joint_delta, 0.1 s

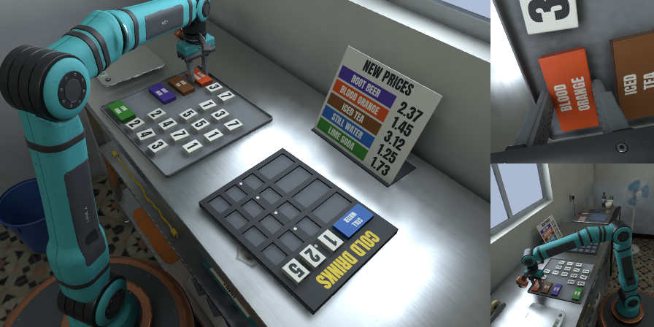R joints -27 6 96 0 78 -63, 648 296 23, -1 0 -100, -100 1 1, 43. Camera 32 -649 730, 46 54 -70, 76 -65 0

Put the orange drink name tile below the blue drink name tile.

R502495483502519503490
